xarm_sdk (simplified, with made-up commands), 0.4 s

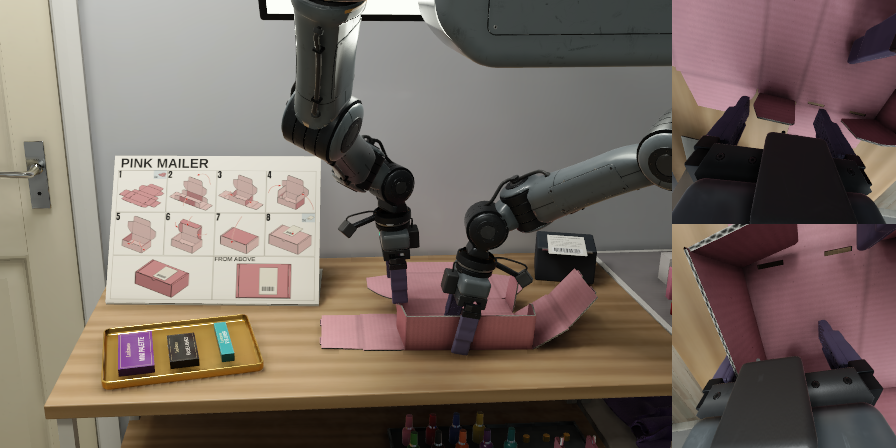R 406 19 16, 3 20 -98, 100 -2 3, 93. L 537 109 58, 8 -9 -99, -100 2 -8, 94. Base. Camera -871 299 655, 95 -5 -32, -5 -100 0
right.set_servo_cartesian([406.1, 19.4, 15.8, 178.5, -11.5, 88.9])
right.set_gripper_position(845)
left.set_servo_cartesian([537.1, 109.1, 57.8, -175.1, -5.2, -91.4])
left.set_gripper_position(846)
base.move(0.0, 0.0, 0.0)

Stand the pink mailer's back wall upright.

right.set_servo_cartesian([404.5, 19.1, 7.9, 179.9, -11.8, 88.8])
right.set_gripper_position(846)
left.set_servo_cartesian([534.9, 109.3, 44.7, -176.1, -5.2, -91.8])
base.move(0.0, -0.1, 0.0)
